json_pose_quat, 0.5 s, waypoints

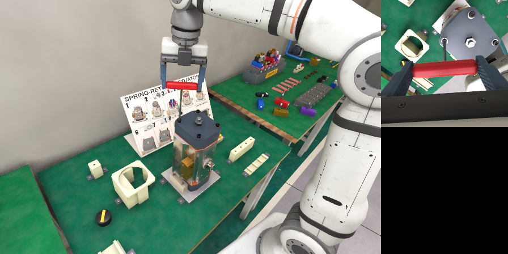R 496 110 1162, 1 0 -100, -50 -87 -1, 89. Base. Camera 59 390 1451, 61 -46 -65, -54 -84 8
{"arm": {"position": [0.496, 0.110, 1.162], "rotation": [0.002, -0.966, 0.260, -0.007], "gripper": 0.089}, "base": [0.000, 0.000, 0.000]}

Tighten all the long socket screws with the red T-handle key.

{"arm": {"position": [0.502, 0.086, 1.177], "rotation": [0.003, -0.991, 0.134, -0.004], "gripper": 0.079}}
